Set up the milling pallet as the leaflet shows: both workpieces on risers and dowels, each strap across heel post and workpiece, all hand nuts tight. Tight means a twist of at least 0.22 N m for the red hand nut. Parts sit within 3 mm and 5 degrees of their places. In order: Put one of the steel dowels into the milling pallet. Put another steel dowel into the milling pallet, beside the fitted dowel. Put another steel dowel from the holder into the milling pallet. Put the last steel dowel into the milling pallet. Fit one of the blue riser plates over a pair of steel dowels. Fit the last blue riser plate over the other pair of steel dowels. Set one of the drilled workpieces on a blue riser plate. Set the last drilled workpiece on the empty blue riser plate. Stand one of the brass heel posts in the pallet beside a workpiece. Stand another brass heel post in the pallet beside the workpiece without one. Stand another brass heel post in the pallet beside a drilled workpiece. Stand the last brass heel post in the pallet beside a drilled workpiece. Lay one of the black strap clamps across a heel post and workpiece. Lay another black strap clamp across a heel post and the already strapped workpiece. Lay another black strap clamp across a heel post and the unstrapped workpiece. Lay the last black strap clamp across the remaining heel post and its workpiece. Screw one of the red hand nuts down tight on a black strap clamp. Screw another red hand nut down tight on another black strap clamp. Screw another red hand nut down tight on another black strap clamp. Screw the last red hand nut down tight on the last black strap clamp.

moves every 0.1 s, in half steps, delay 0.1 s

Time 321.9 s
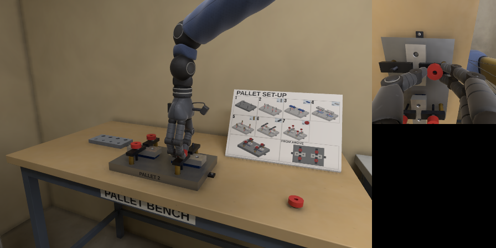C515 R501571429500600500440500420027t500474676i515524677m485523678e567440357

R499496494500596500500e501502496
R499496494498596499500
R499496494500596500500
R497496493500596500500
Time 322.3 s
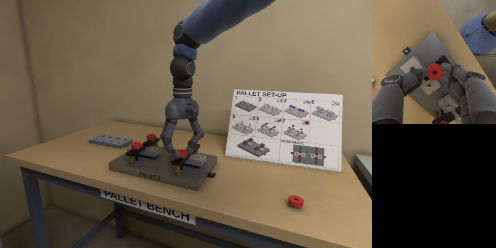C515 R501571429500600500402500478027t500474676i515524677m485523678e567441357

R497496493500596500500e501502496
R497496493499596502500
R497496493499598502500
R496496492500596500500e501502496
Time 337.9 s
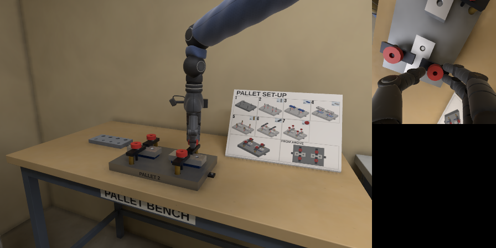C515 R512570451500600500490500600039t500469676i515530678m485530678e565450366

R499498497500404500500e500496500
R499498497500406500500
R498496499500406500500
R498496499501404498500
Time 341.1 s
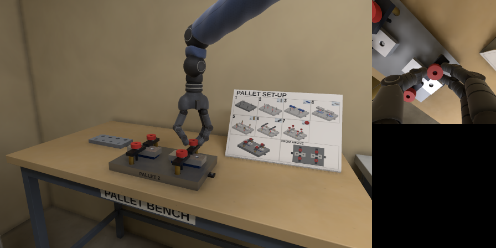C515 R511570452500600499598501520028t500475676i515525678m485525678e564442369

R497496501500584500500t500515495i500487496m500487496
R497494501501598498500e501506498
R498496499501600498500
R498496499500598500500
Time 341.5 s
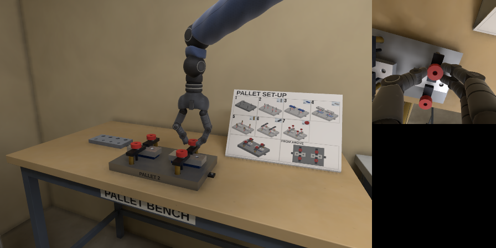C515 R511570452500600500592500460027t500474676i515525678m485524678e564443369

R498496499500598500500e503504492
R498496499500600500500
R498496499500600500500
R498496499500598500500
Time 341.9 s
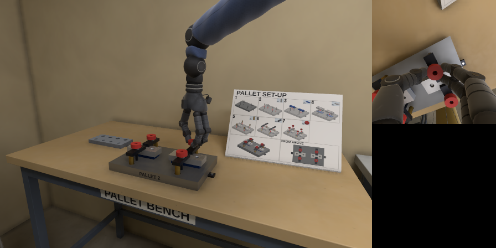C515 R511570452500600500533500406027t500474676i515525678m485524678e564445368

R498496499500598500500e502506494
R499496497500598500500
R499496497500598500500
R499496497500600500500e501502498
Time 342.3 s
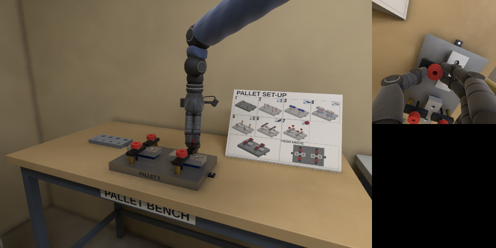C515 R512570452500600500471500404027t500474676i515524678m485524678e565446367

R499496497500600500500
R498494496500598500500
R498496496500598500500
R498496496500598500500
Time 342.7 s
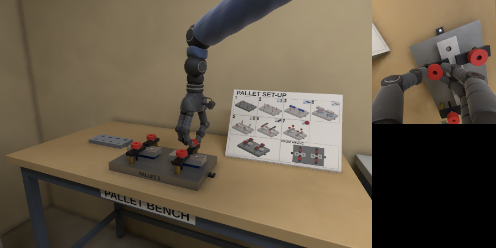C515 R512570452500600501415500448027t500474676i515524678m485524678e565447366

R498496496499598502500e499500502
R498496496499598502500
R496496495498600499500
R496496495498600499500
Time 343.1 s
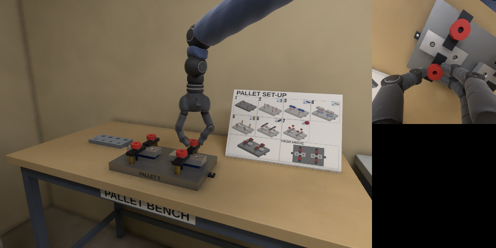C515 R512570452501600500404501526027t500474676i515524678m485524678e565448366

R495496497500598500500
R495496497502598501500e502504494
R495496497500600500500
R495496497499600502500
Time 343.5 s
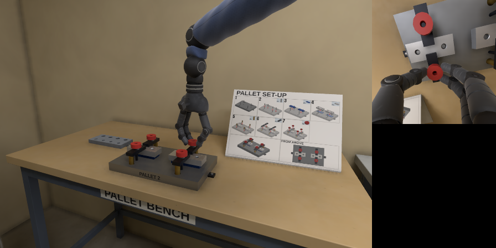C515 R512571451501600500438500578027t500474676i515524678m485524678e565449366

R495496497499598502500
R495496497500598500500e500502500
R495496497500598500500
R494496498500598500500
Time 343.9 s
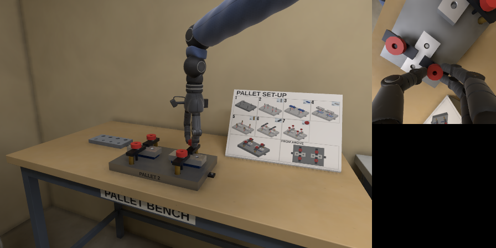C515 R512571451500600500505500600027t500474676i515524678m485524678e565450366

R494496498500600500500
R496496499500592500500t500511497i500492498m500492498e500502500
R496496499502560501500t500503499i500498499m500498499
R496496499500526500500t500499500i500501500m500501500
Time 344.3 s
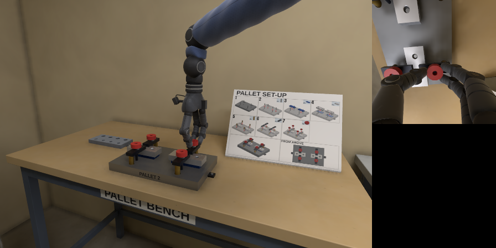C515 R511571451500600500563500577029t500474676i515525678m485525678e565451366

R497496498500508500500t500498500i500502500m500502500
Rt500497500i500503500m500503500
Rt500497500i500503500m500503500
hold
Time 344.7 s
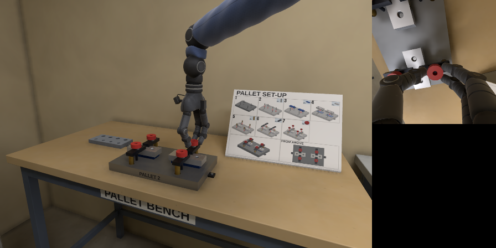C515 R511570451500600499565500576036t500470676i515529678m485528678e565451366

R498496499500490500500i500502500m500502500
R498496499500456500500t500499500
R498496499500420500500t500499500
R499498497501404498500t500499500m500501500
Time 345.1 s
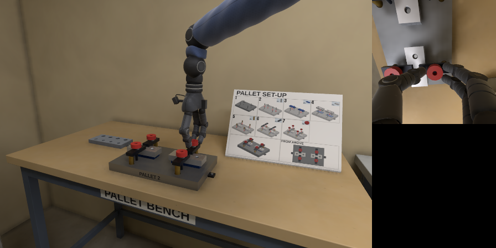C515 R511570451500600499530501595038t500469676i515530678m485530678e565451366

R499498497501400498500t500499500e500494500
R499496497500402500500
R498494499500402500500
R499498497500404500500
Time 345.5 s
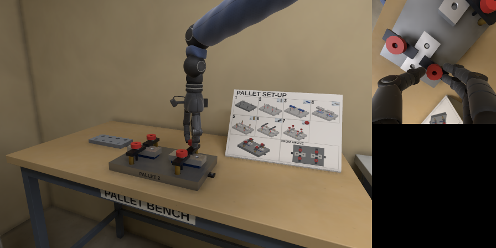C515 R512570451500600500468500595039t500468676i515530678m485530678e565450366

R498498499500404500500e502492497
R498498499500406500500
R498496499501404498500
R498496499501402498500
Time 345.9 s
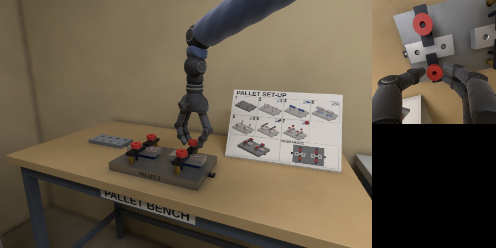C515 R512570452500600500410500543039t500468676i515530678m485530678e565449366

R498496499500402500500e501494498
R497496501500402500500
R497496501500402500500
R497496501501400498500e500496500
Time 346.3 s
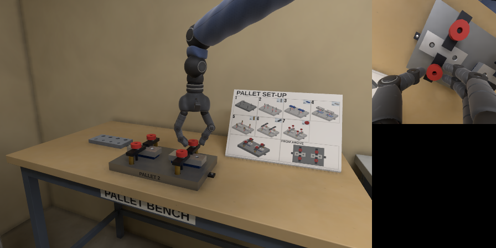C515 R512570452500600500402500482039t500468676i515530678m485530678e565448366

R497496501501400498500
R497496501500400500500
R497498498500402500500e499492504
R496498499500402500500
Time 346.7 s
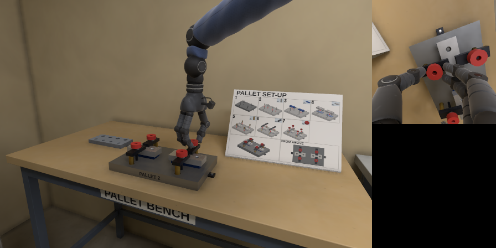C515 R512571452500600500439500421039t500468676i515530678m485530678e565446367

R496496499500400500500
R497496498500400500500
R497496498502402501500
R497496498502402501500e500492500
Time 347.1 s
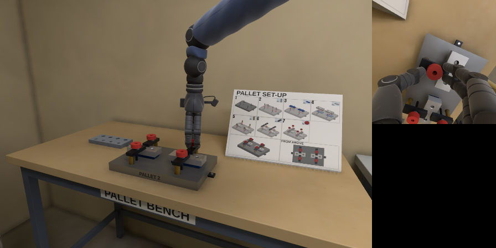C515 R512570452499600500517500401039t500468676i515530678m485530678e565446367

R495496497501400498500
R494496498501400498500
R495498497500402500500
R498498496500402500500e501492498
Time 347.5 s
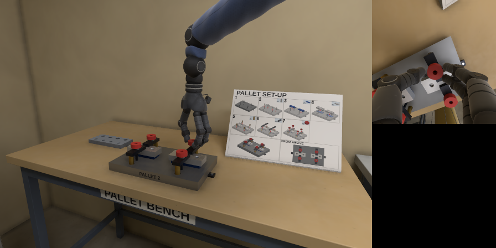C515 R511570452500600500578500438039t500468676i515530678m485530678e564444368

R498498496500400500500
R498496496500400500500t500505500i500495500m500495500
R498496496500402500500
R498496496500402500500i500495500m500495500e500496500
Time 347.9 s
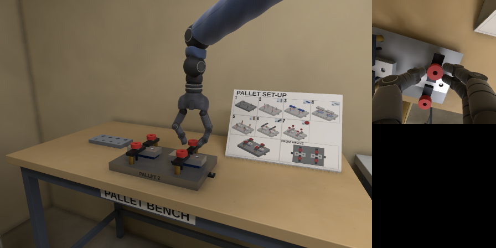C515 R511570452500600499600500506032t500472676i515527678m485527678e564443369

R498496496500430500500t500504500i500499500m500495500
R497496498500468500500t500503499i500496499m500498499
Rt500509497i500491497m500494498
Rt500511496i500489496m500492497
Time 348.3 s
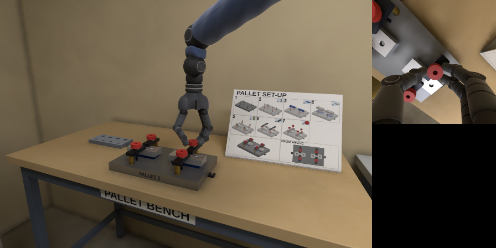C515 R511570451500600499596501529029t500474676i515526678m485525678e564442369

Ri500489497m500491498
Rt500512496i500489497m500491497
hold
R496494499t500510497i500490498m500492498
hold
Rt500511497i500489497m500491498
Rt500513496i500487496m500489497
Rt500515494i500486495m500488496
R497494501502512501500
R497494501500548500500t500514495
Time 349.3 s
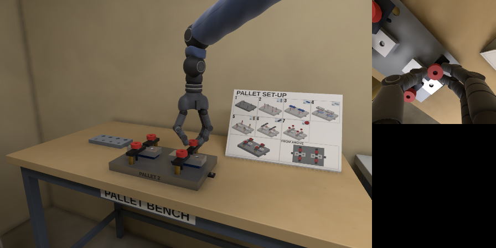C515 R511570452500600499597501525027t500475676i515525678m485525678e564442369

R497494501500582500500t500515495e501502498
R497494501500598500500
R497494501500600500500
R497496501500600500500
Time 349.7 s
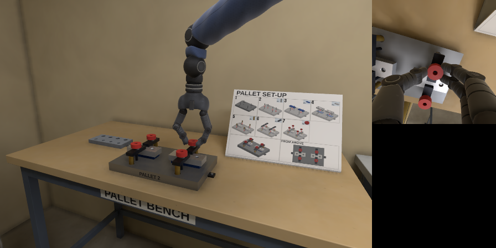C515 R511570452499600499588500453027t500475676i515525678m485524678e564444369

R497494501501598498500
R498494499500598500500
R498494499500598500500e500500500
R498494499500600500500
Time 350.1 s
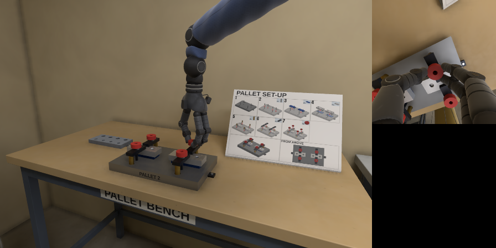C515 R511570452499600500535500406027t500475676i515525678m485524678e564445368

R498494499500600500500
R499494497500598500500
R499496497500598500500e500502500
R499496497500598500500
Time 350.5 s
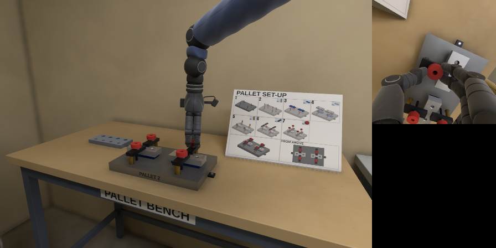C515 R512571452499600501473500404027t500475676i515525678m485524678e565446367

R498494496500598500500
R498494496498600499500
R498496496497600501500
R498496496500598500500e501504496
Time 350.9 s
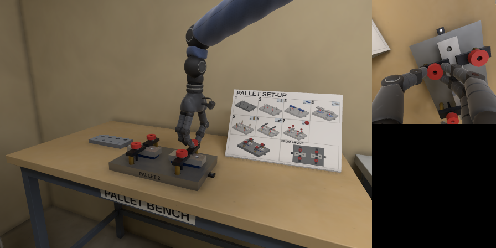C515 R512571452500600500416500446027t500475676i515525678m485524678e565447367

R496494495500598500500
R496496495500598500500
R496496495499598502500e500506500
R496494495499600502500
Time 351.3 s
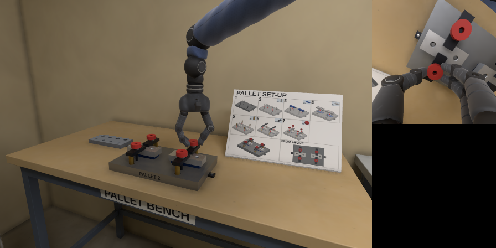C515 R512571452500600500403500524027t500474676i515525678m485524678e565448366

R495494497500600500500
R493496496500598500500
R493494496500598500500e500500500
R495494497499598502500
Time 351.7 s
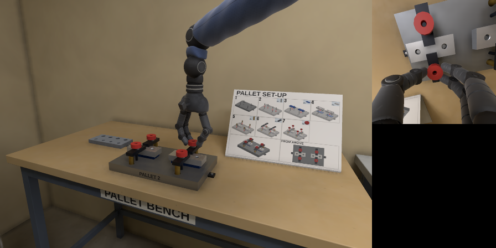C515 R512571451501600500437500577027t500475676i515525678m485524678e565449366

R494494498499598502500
R494494498500598500500
R494496498500600500500
R494496498502600501500e501502496
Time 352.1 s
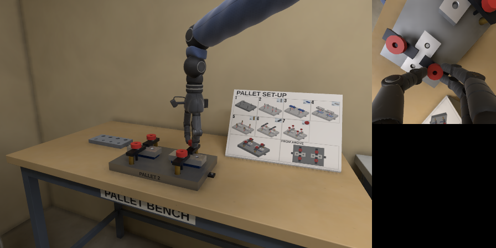C515 R512571451500600499513501599027t500475676i515525678m485524678e565451366

R493494500502598501500
R493496500500592500500t500512496i500491498m500492498
R496496499500564500500t500504499i500497499m500497499
R496494499500530500500t500499500i500501500m500501500
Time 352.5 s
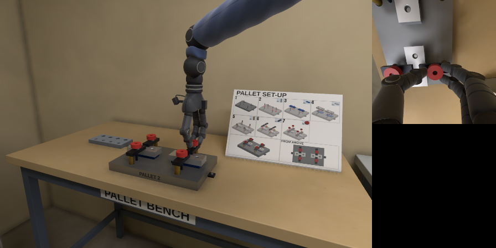C515 R511571451500600499561500579028t500474676i515525678m485524678e565451366

Rt500498500i500502500m500502500
R496496499500502500500t500497500i500503500m500503500
Rt500496500i500504500m500503500
Ri500502500m500503500
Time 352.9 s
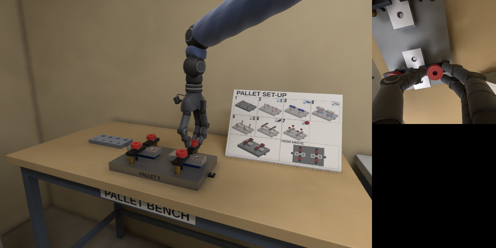C515 R511570452500600499565501576035t500471677i515529678m485528678e565451366

hold
hold
R499498497t500499500i500501500
hold
hold
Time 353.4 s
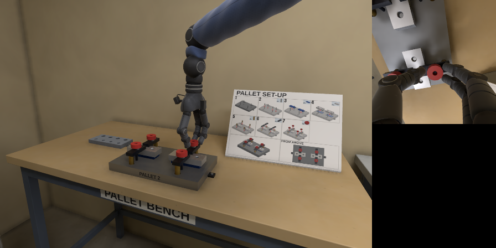C515 R511571451500600499565501576039t500468677i515530678m485530678e565451366

hold
R497498498500460500500m500501500
R499498497500418500500e502494497
R499496497503400499500
R498494499503402499500
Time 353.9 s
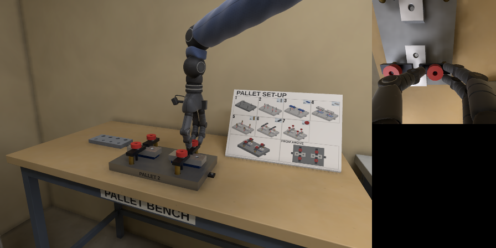C515 R512571451500600499532501595040t500468677i515530678m485531678e565451365

R499496497500402500500e501494498
R501498498498402499500
R500496500500404500500
R498498499500406500500e501496498
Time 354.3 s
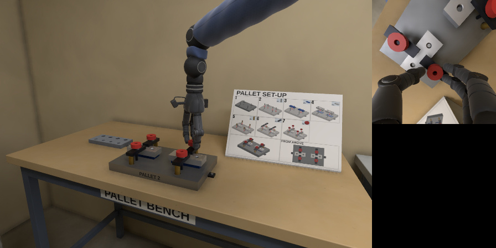C515 R512571451500600500461500592040t500468677i515530678m485531678e565450366

R499498497501406498500
R498496499501404498500
R497496501500402500500e501496498
R497496501500402500500
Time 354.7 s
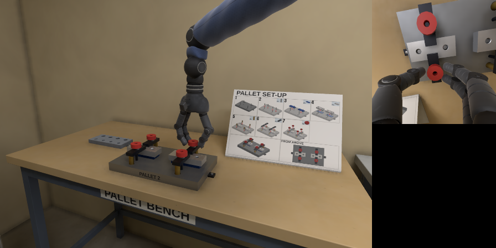C515 R512571451500600500407500537040t500468677i515530678m485531678e565449366

R497496501501402498500
R498498499501400498500e501496498
R498496499500400500500
R497496501500400500500
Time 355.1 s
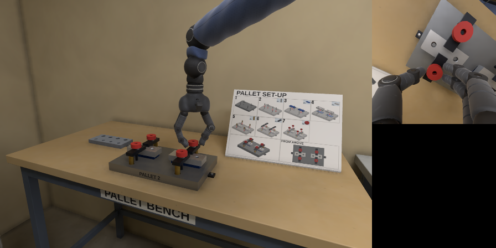C515 R512571452500600500403500474040t500468677i515530678m485531678e565448366

R496496499500400500500e499492504
R496496499501402498500
R496496499501402498500
R496496499500400500500
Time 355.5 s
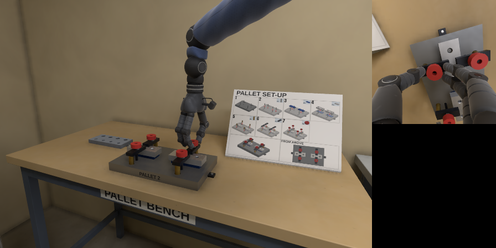C515 R512571452500600500445500416040t500468677i515530678m485531678e565446367

R497498498500400500500e500496500
R497498498500402500500
R496496499500402500500
R495498497500400500500e499494504
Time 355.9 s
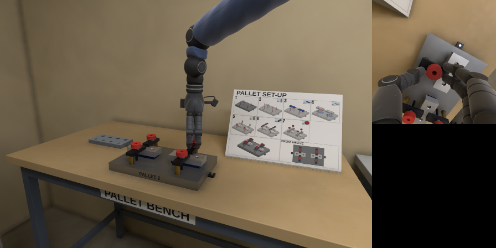C515 R512571452500600500515500401040t500468677i515530678m485531678e564446368

R497496498502400501500
R497496498502402501500
R497494498501402498500e499496502
R496496495501400498500
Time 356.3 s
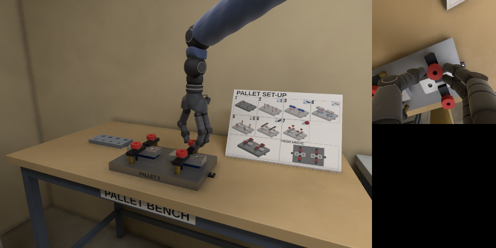C515 R511571452500600500583500444040t500468677i515530678m485531678e564444368

R497496498500400500500t500504500i500495500m500495500e500494500
R498500496500402500500t500505500
R498496496500402500500t500505500i500494500m500495500e499492504
R498496496500426500500t500505500i500495500m500495500
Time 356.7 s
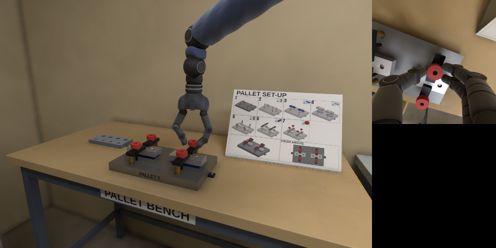C515 R511571452500600500600500504033t500472677i515527678m485527678e564443369

R498496499500464500500t500504499i500496499m500497499
Rt500509497i500492497m500493498
R497496498t500515494i500488495m500489496
R497496498
